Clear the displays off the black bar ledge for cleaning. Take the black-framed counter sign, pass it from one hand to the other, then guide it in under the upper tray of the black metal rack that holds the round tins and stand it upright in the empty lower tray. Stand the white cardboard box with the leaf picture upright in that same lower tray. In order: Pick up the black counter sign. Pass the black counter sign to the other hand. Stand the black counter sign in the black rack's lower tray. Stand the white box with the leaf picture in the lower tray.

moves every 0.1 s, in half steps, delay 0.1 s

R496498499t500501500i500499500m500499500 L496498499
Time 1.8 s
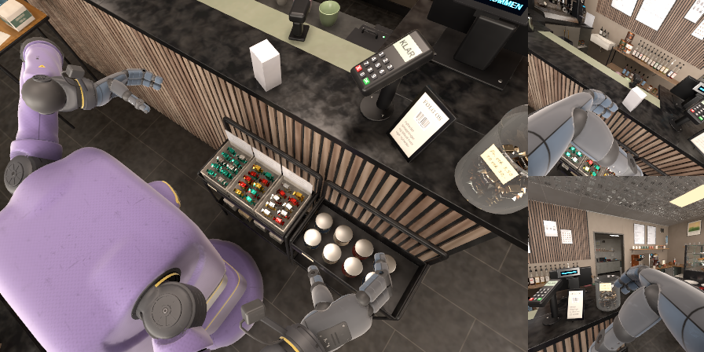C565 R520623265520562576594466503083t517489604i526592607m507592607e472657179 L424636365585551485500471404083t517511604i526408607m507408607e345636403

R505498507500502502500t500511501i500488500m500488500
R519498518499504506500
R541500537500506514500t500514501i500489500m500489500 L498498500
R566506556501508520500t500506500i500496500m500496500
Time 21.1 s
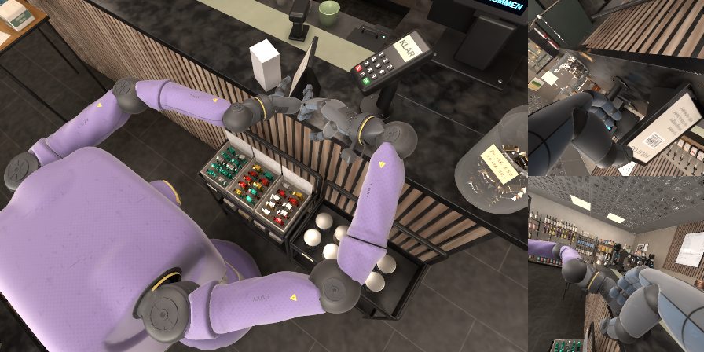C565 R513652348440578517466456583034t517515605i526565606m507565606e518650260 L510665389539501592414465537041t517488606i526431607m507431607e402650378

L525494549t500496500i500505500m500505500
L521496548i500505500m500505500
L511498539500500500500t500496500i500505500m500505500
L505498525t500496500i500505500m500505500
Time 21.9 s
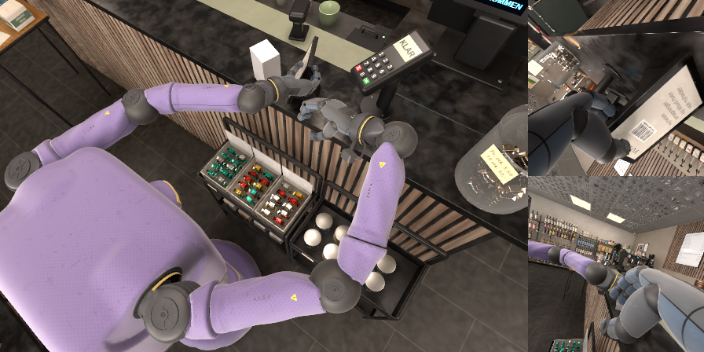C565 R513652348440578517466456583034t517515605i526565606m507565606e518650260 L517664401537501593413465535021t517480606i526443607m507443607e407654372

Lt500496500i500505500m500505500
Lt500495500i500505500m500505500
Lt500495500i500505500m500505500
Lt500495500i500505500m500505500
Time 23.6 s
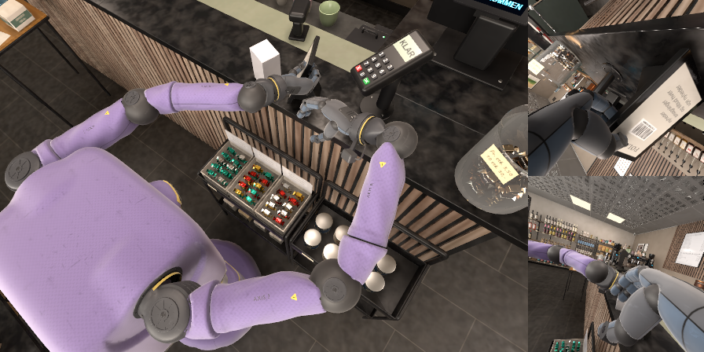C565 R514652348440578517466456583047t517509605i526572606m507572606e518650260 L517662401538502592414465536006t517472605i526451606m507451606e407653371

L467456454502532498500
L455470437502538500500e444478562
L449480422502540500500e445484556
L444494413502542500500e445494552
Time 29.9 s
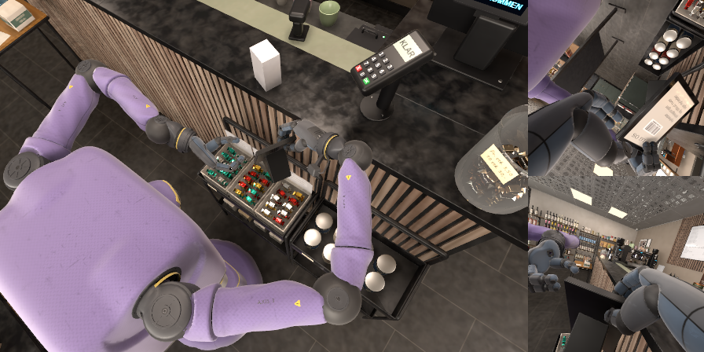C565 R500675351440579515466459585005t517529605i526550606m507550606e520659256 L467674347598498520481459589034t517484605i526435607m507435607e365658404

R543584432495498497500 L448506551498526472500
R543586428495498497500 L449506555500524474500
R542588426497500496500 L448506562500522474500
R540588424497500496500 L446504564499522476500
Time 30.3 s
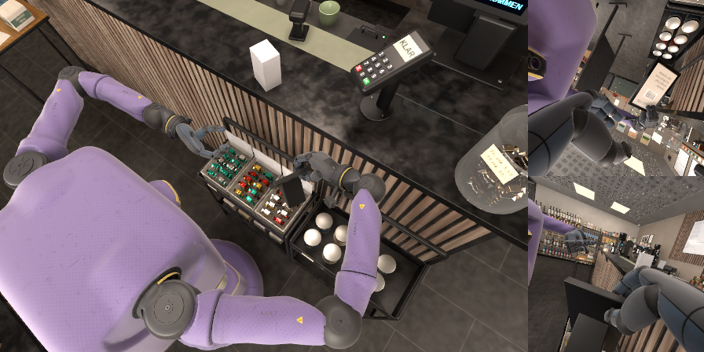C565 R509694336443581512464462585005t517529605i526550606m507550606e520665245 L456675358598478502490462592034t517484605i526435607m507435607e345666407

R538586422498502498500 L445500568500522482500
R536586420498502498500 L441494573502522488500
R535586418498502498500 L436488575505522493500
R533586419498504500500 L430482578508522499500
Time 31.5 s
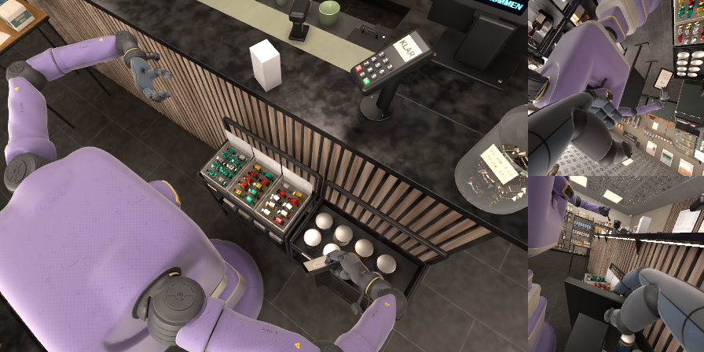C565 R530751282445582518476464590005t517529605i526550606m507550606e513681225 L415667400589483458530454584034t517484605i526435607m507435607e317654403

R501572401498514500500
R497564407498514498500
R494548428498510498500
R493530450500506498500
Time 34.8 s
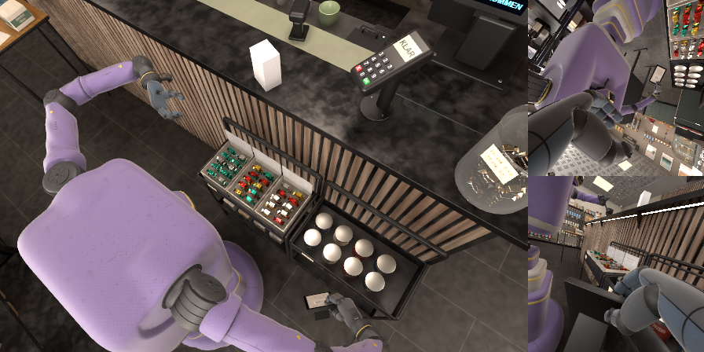C565 R531797258448583523487466593005t517529605i526550606m507550606e511716223 L416694401589483458531455584034t517484605i526435607m507435607e316688407

R498540500e506540503 L498542500e501554508
R498540500e507542505 L498542500e501554508
R498538498e506540503 L498540498e501552508
R500536498e506536501 L498538498e501550508
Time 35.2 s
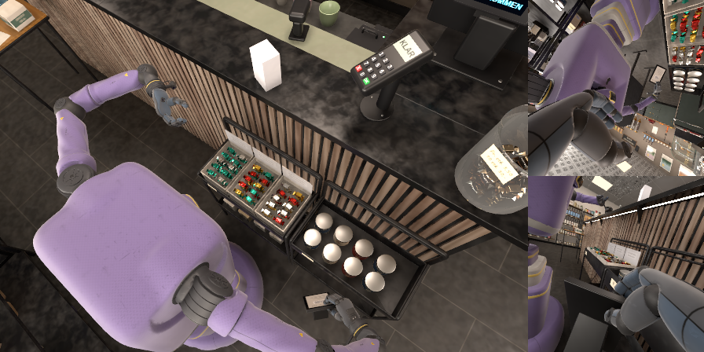C565 R531807258448582523488466593005t517529605i526550606m507550606e512725224 L416704401589483458531455584034t517484605i526435607m507435607e316700409

R498538498e508538503 L498542498e501552508
R498538500e509538505 L498540500e501550508
R498536500e509536505 L496538501e501548508
R498538500e507540505 L498540498500500500500e501550508
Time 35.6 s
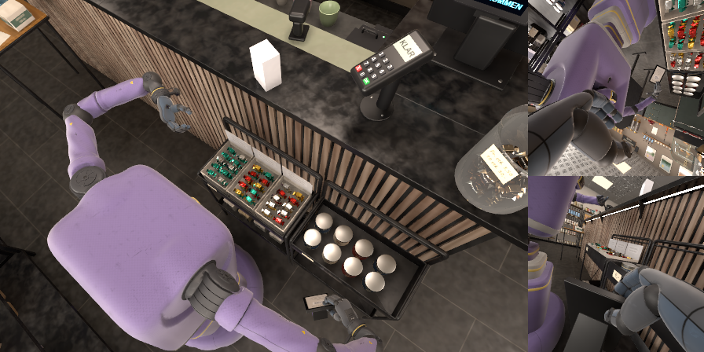C565 R531817258448582523488466593005t517529605i526550606m507550606e514734224 L416714401589483458531455584034t517484605i526435607m507435607e315713410

R498536498e507536505 L498538498e503548508
R498534498e509534505 L498536500e503544508
R500532500e509534505 L498536498e501544510
R498538500e509538507 L498540498e501548510
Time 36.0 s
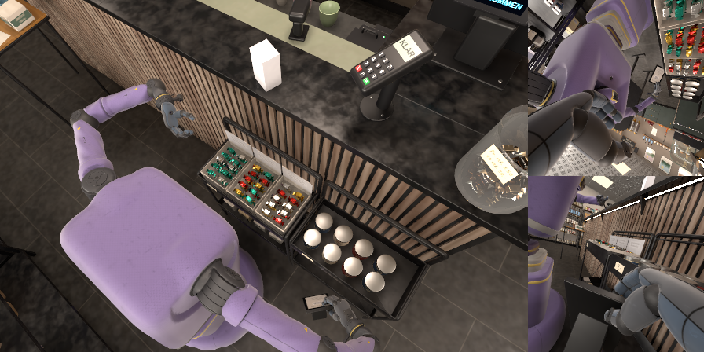C565 R531824258448582523488466593005t517529605i526550606m507550606e515740225 L416721401589483458531455584034t517484605i526435607m507435607e315720411

R498540498498498500500e509540507 L498542498e501552510
R498538498t504532483m500487493e509538507 L498540500e503550510
R500538498500500500500e509538507 L498540498e503548510
R500538498e509538509 L496540499e501548508
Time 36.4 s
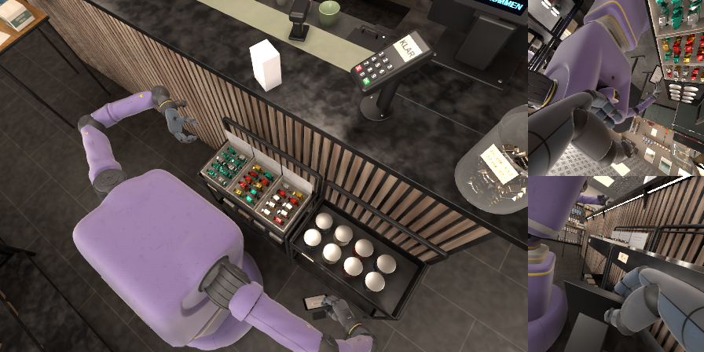C565 R531833258448582522487467593005t517529605i526550606m507550606e517747226 L416730401589483458531455584034t517484605i526435607m507435607e315731413

R498538500e509538509 L496540499e501548508
R498536500e509536509 L498538500e503546510
R498536500e509536509 L498538498e503544510
R500534500e509536509 L498538498e503544510
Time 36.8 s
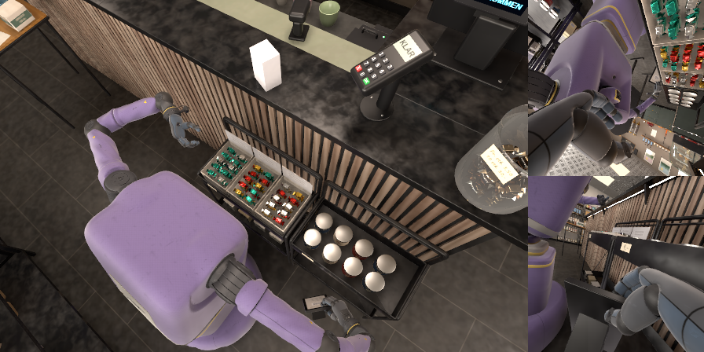C565 R531842258448582522487467593005t517529605i526550606m507550606e519755228 L416739401589483458531455584034t517484605i526435607m507435607e314740414

R498534500e509536509 L498538498e503544508
R498534498e509534509 L498534498e503540508
R498532498e509534509 L496532499e501540508
R500532498e509534509 L498534498e503540508
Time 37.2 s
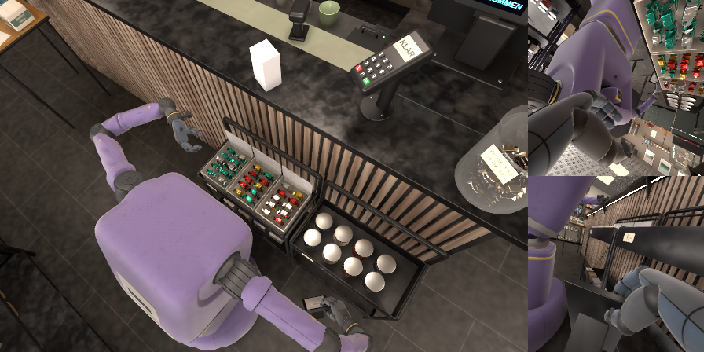C565 R531851258448582522487467593005t517529605i526550606m507550606e521762229 L416748401589483458531455584034t517484605i526435607m507435607e314749416

R500532500e509534509 L498536498e503540508
R498534500e512534511 L498534498e503540508
R498530500502500500500e512530511 L495532497e503540508
R500524500e514524510 L495526497502500500500e503538508
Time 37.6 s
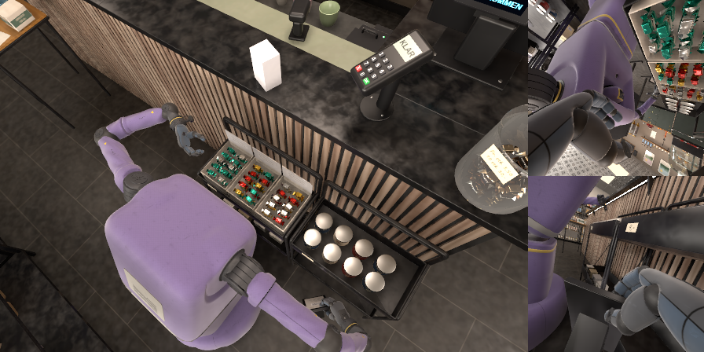C565 R531859258448582523487466593005t517529605i526550606m507550606e523769231 L416755400589483458531455584034t517484605i526435607m507435607e313757417

R500516498e511518509 L496518499e503532508
R500510500e507514505 L498512498e505524505
R498504498 L495504497e505514503
R498500500
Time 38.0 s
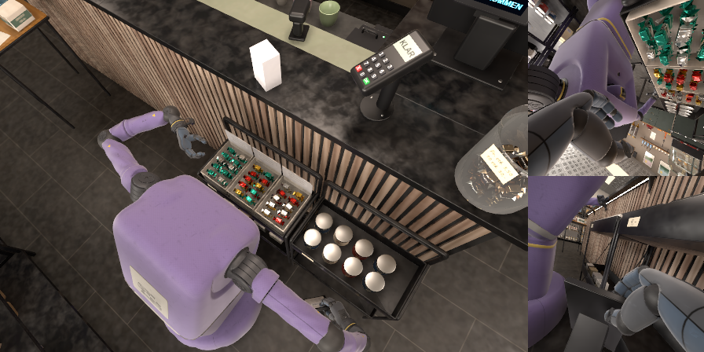C565 R531863258448582523487466593005t517529605i526550606m507550606e525773233 L416759400589483458531454584034t517484605i526435607m507435607e313763417

hold
hold
hold
R513494506502508500500
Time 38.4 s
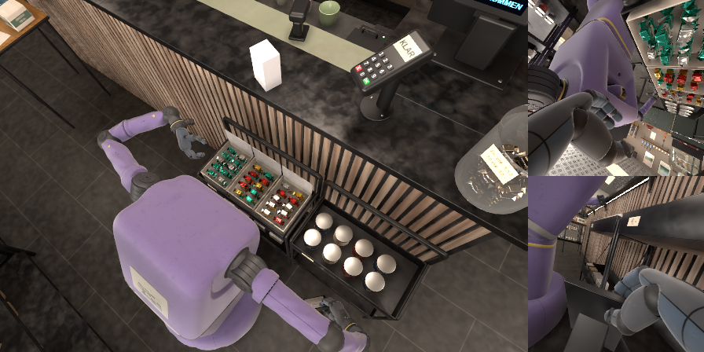C565 R531863258448582523487466593005t517529605i526550606m507550606e525773233 L415759400589483458531454584034t517484605i526435607m507435607e313763417

R530490516502518500500
R552486529502530500500
R572486539504540501500
R583486543506546501500
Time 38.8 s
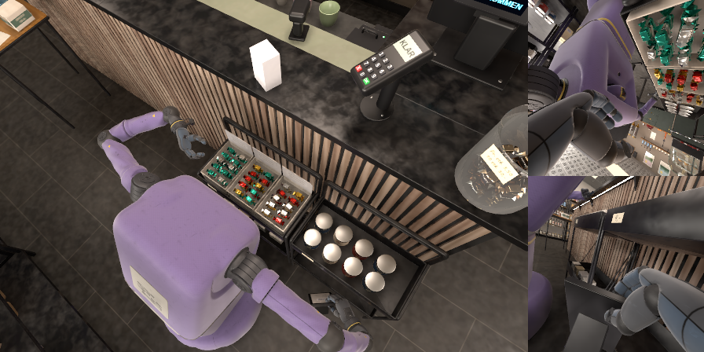C565 R539861263453582532503465594005t517529605i526550606m507550606e525773233 L415759400589483458531454584034t517484605i526435607m507435607e313763417

R585486545506550501500
R583490545504552501500
R582498541504552499500
R578516538502552500500
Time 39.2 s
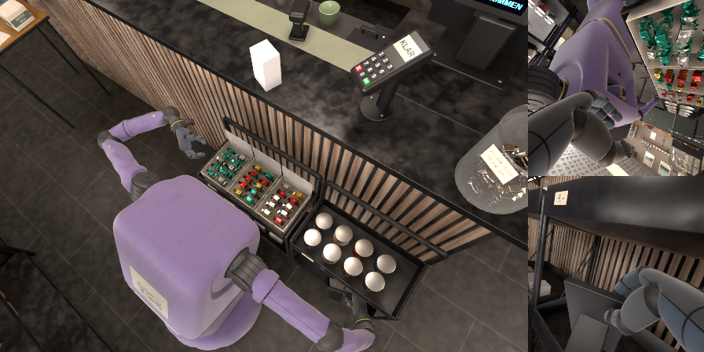C565 R558860273467580550536462585005t517529605i526550606m507550606e525776234 L416759400589483458531454584034t517484605i526435607m507435607e313763417

R569534533500552500500
R556556527496552499500
R545572520494548499500
R530576514494540499500
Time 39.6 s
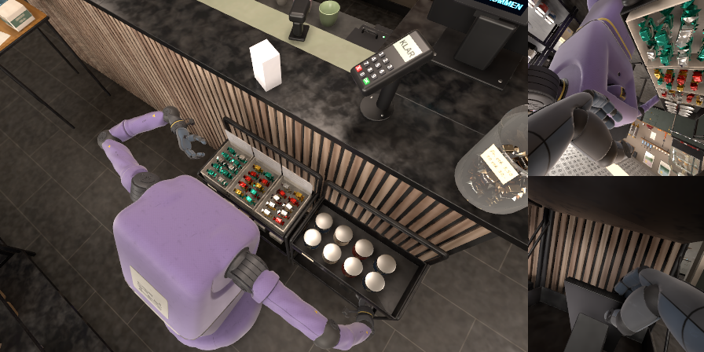C565 R572869280487581558565463566005t517529605i526550606m507550606e523784235 L416759400589483458531454584034t517484605i526435607m507435607e313763417

R517570510494530499500
R509550505494516499500
R502530502498506500500
R498510498500502500500
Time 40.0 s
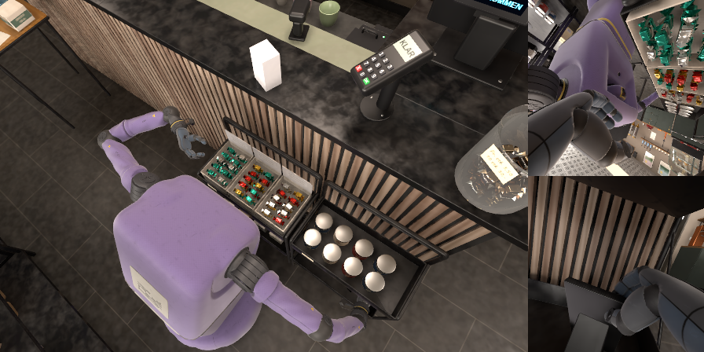C565 R577883282498583556576465555005t517529605i526550606m507550606e519797240 L416759400589483458531454584034t517484605i526435607m507435607e313763417

R498500498
hold
hold
R498496500
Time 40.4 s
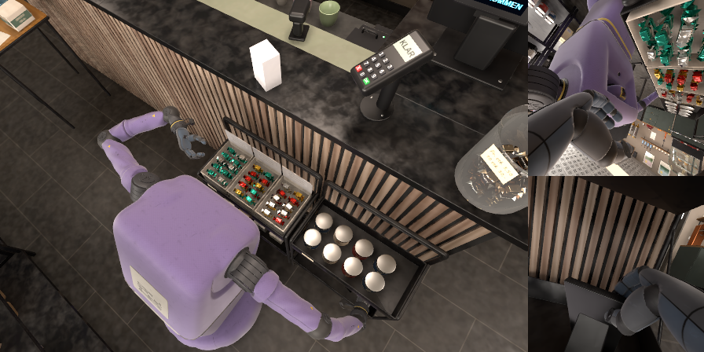C565 R577884282498583556577465554005t517529605i526550606m507550606e519799241 L415759400589483458531454584034t517484605i526435607m507435607e313763417

R498500500
R498504500
R498508500
R498508500
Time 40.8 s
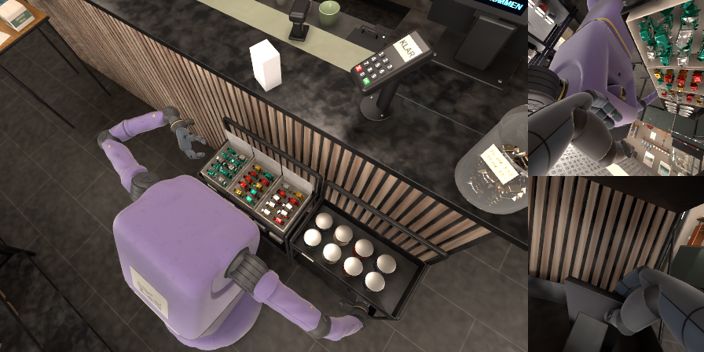C565 R577885282498583556577465554005t517529605i526550606m507550606e519800242 L415759400589483458531454584034t517484605i526435607m507435607e313763417

R498496500
Rt504531484i500477485m500486493
R498496500
hold
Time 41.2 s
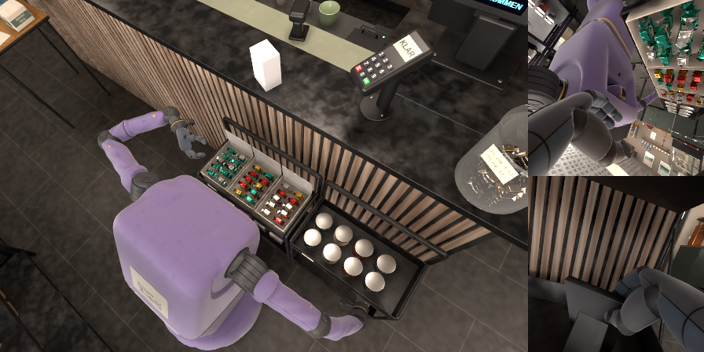C565 R577885282498583556577465554005t517529605i526550606m507550606e519800242 L416760400589483458531455584034t517484605i526435607m507435607e313764417

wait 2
Rt502522492i500484492m500491496
Rt500505498i500496498m500498499
Rt500499500i500502500m500502500
Rt500497500i500504500m500504500
Rt500495500i500507500m500507500
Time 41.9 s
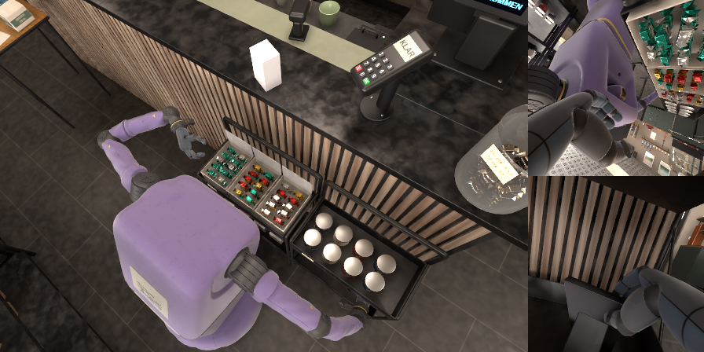C565 R577885282498583556577465554010t516526605i526551606m507551606e518800242 L415759400589483458531454584034t517484605i526435607m507435607e313763417

Rt500486500i500514500m500515500
Rt501485499m500512500
Rt500492500
Rt500498500
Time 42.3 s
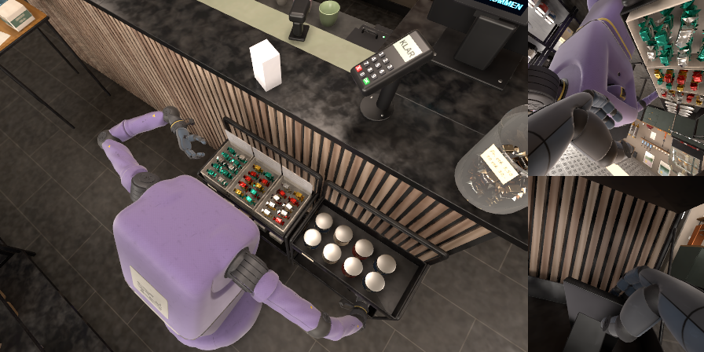C565 R577885282498583556577465554032t517515605i526564606m507564606e518800242 L415759400589483458531454584034t517484605i526435607m507435607e313763417

Rt500502500
R497494496t500502500
R498486488
R495472480500500502500
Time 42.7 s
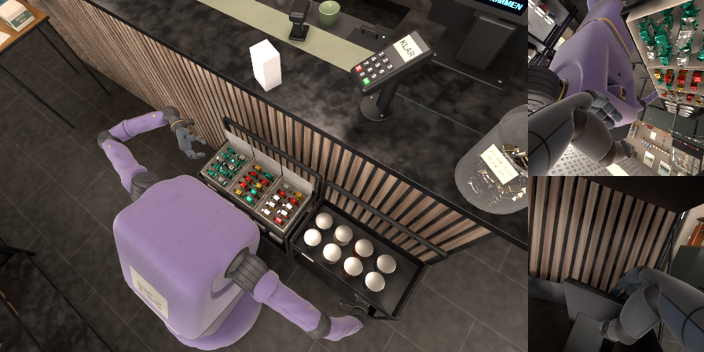C565 R577885282498583556577465554036t517514605i526566606m507566606e519800242 L416759400589483458531455584034t517484605i526435607m507435607e313763417

R489454479503496504500
R474438485509492505500
R448430507517488510500
R421434527522484515500
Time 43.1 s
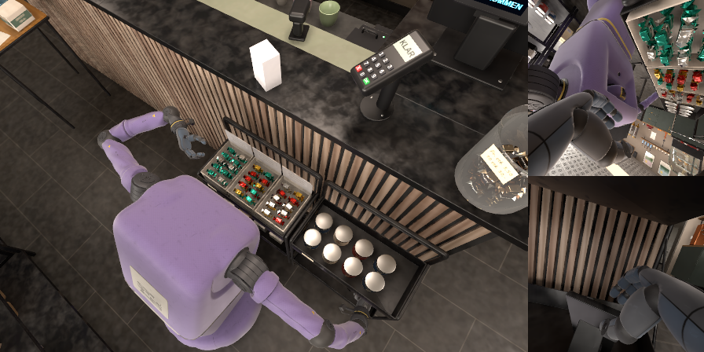C565 R571873279491579561575465556036t517515605i526566606m507566606e521786233 L415759400589483458531454584034t517484605i526435607m507435607e313763417

R402448536523482519500
R390464537519480522500
R382476536513480524500
R379484533509482525500
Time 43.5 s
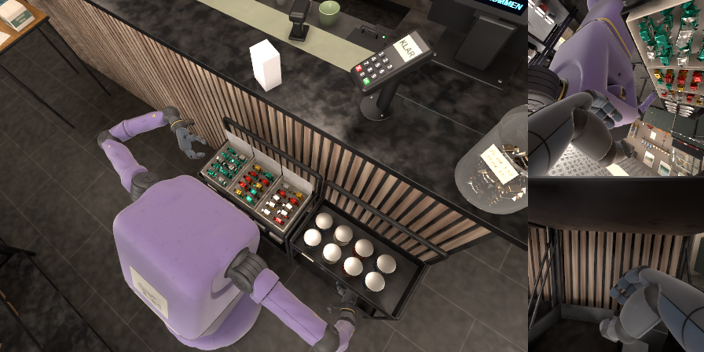C565 R551865286474568568573468560036t517515605i526566606m507566606e522778231 L415759400589483458531455584034t517484605i526435607m507435607e313764417

R379488529507482525500
R378490527505482525500
R378490525502482526500
R378488525499480524500
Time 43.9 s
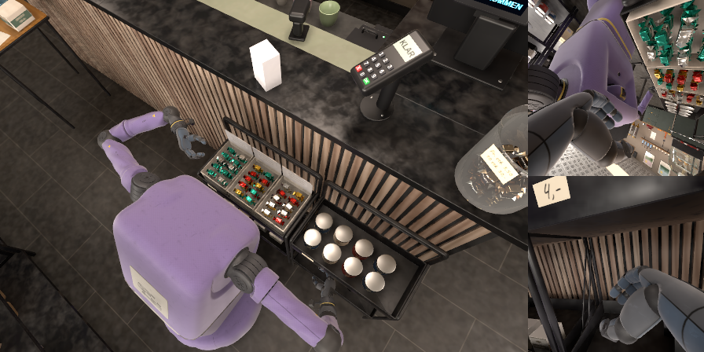C565 R524862292453559566570479568036t517515605i526566606m507566606e523774230 L415759400589483458531455584034t517484605i526435607m507435607e313764417

R378484525497480525500
R378480527497480525500
R380476526495480525500
R382472526493480523500
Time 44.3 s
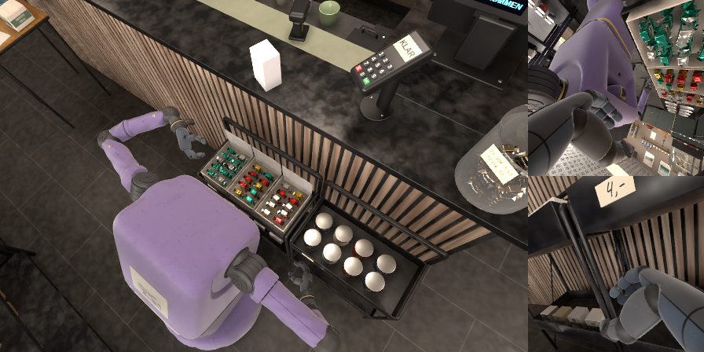C565 R497859297434550557562493578036t517515605i526566606m507566606e523773230 L415759400589483458531454584034t517484605i526435607m507435607e313763417

R384470526493480521500
R396470524495482519500
R422474521496486515500
R451482513497492510500
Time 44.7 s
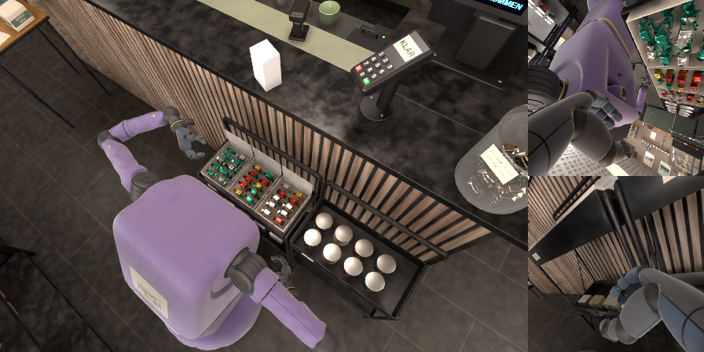C565 R474853302421541544551505586036t517515605i526566606m507566606e521775229 L415759400589483458531454584034t517484605i526435607m507435607e313763417

R478490505
R494496501
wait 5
R500500498
hold
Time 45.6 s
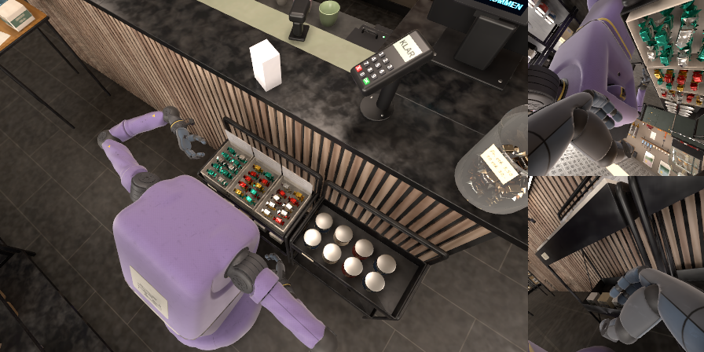C565 R469851303418539542549508587036t517515605i526566606m507566606e521777229 L415759400589483458531455584034t517484605i526435607m507435607e313763417

hold
hold
R500494500 L498494498
R500486500e502490502 L497486496e504500501
R500478498e497482496 L497476496e504494499
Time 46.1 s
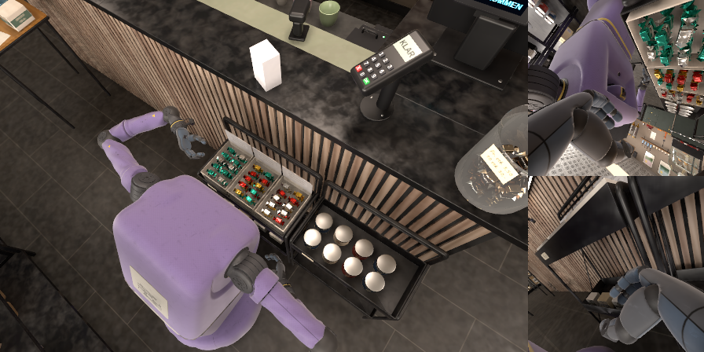C565 R470851303418539542549508587036t517515605i526566606m507566606e521776229 L415759400589483458531455584034t517484605i526435607m507435607e313763417

R500470498e491476491 L497468496e506488499
R498462498e488470489 L498462498502500500500e508484497
R498454500502498500500e488462487 L498454498e508480497
R500446500e490456487 L495446497e510478497
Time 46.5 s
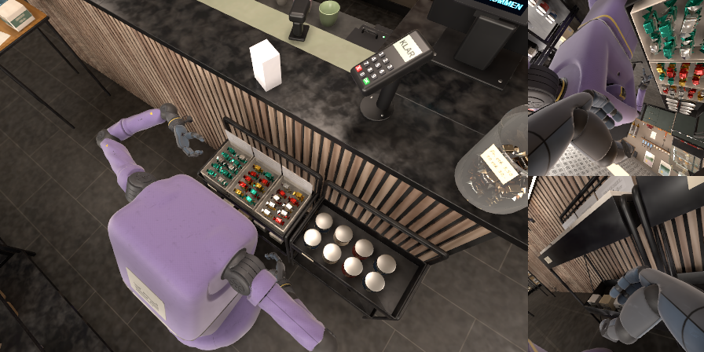C565 R470845303418539542549508587036t517515605i526566606m507566606e520771227 L415753400589483458531454583034t517484605i526435607m507435607e313760417

R500444500e492452487 L498442498e512478498
R500450498e490456487 L498450498500500498500e512478496
R500452498e488460487 L498452498e509474495
R498452498e488462487 L498454498e509472495
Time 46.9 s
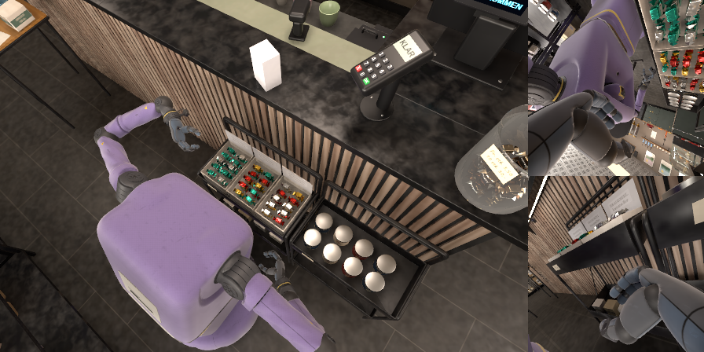C565 R470835303418539542548507588036t517515605i526566606m507566606e517761225 L415742399589483458531454583034t517484605i526435607m507435607e315755415

R498454500500502498500e490462489 L500454498e510472497
R500458500e490466489 L500458498e510474497
R500462500500500500500e491470491 L498462500e509476495
R498460498e491468491 L498460500e509474493
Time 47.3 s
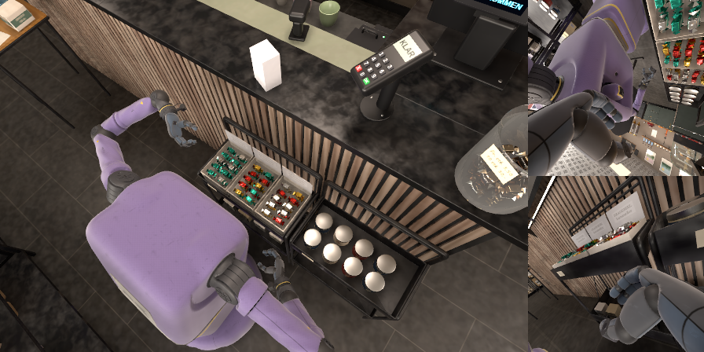C565 R470825303419540542549507587036t517515605i526566606m507566606e515753222 L415732399589482458531453583034t517484605i526435607m507435607e316748414

R498458498e488466489 L498458498e509468493
R500456498e488464489 L498456498e509466493
R500452500e490462489 L500454498e509466495
R500454500e491464491 L500454498e509468495
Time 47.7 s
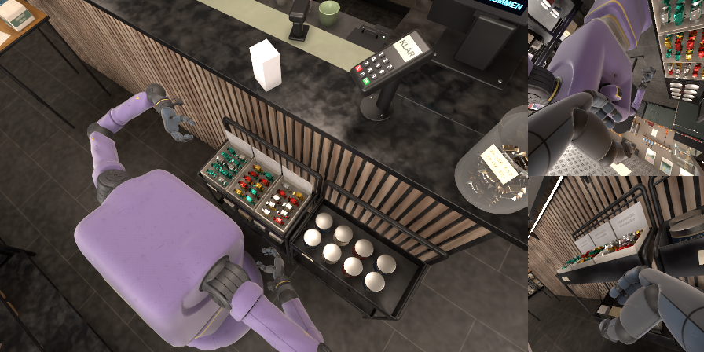C565 R470817303418539542548507587036t517515605i526566606m507566606e513745220 L415724399589482457531453583034t517484605i526435607m507435607e317741412

R498458498e491466493 L500458498e509470493
R498458498e491466493 L498458500e509468493
R498460498e491466493 L498460500e509468493
R500456498e491464493 L500456500e509466493
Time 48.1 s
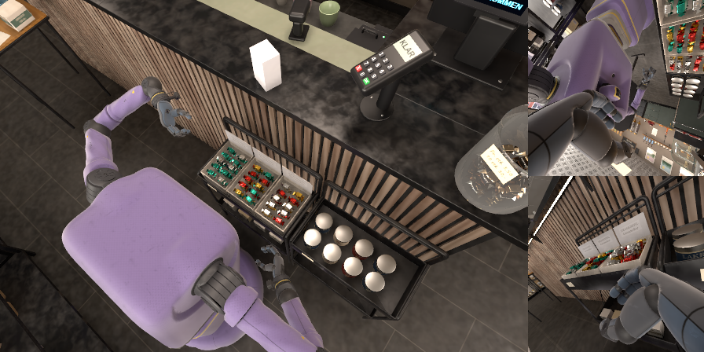C565 R470806303418539542548507587036t517515605i526566606m507566606e511735217 L415714399589482457531453583034t517484605i526435607m507435607e319732411

R500454498e491462493 L500454498e509464493
R498454498e493462493 L498454498e509464493
R498456500e493464495 L498458500e509466493
R500458500e493466495 L500460500e509466493
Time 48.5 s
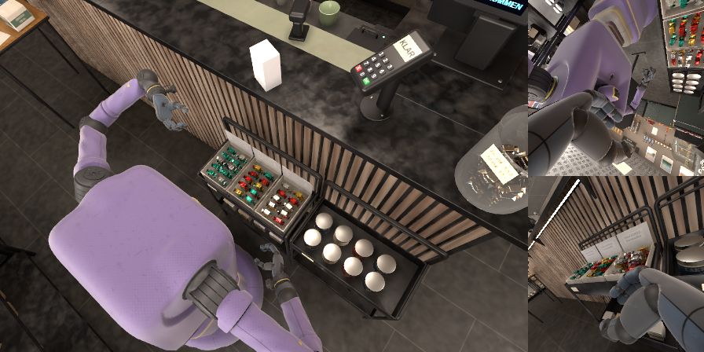C565 R470798303418539542548507587036t517515605i526566606m507566606e509729216 L415706399589483457531453583034t517484605i526435607m507435607e320726409

R500458498e493464495 L500458498e509466493
R498456498e493464495 L500456498498500502500e509466493
R498458498e493464495 L498458500e509466493
R498464498498500500500e494468497 L500464500e509468491
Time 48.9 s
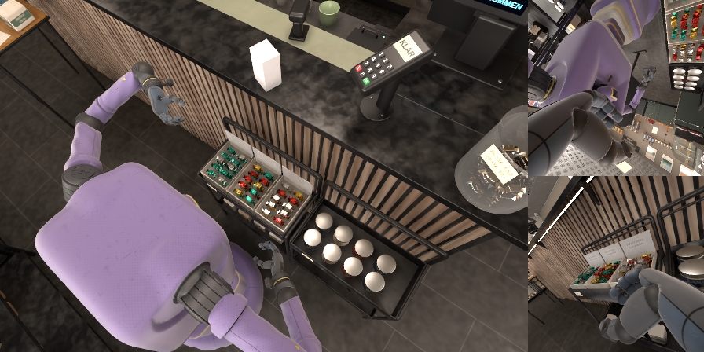C565 R470790303418539542548507587036t517515605i526566606m507566606e508721214 L415697399589483457531454583034t517484605i526435607m507435607e321719408

R500470500e492474499 L500472500e507470489
R500480500e494482499 L500480500e505480493
R498488498 Le506494497
hold
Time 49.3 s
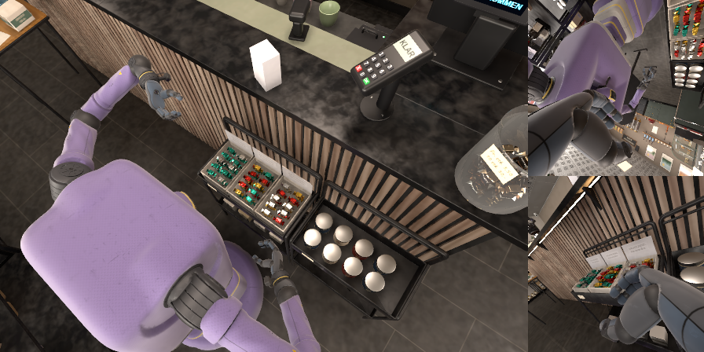C565 R470784303418539542548508587036t517515605i526566606m507566606e506715214 L415691400589483458531454583034t517484605i526435607m507435607e323712406

L498496500
hold
hold
R500496502t500498500i500501500m500501500
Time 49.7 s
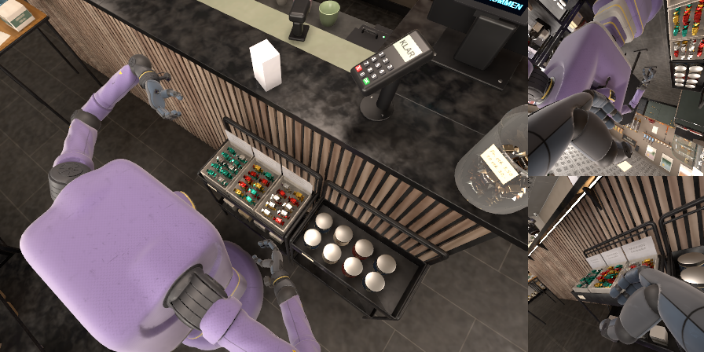C565 R470783303418540542548508587036t517515605i526566606m507566606e506715214 L415691400589483457531454583034t517484605i526435607m507435607e323713406

R500484514502502500500t500486500i500513500m500513500
R502466532504502501500t500476499i500525500m500525500
R506442556506504501500m500521500
R509422578510506499500t500487499m500513500
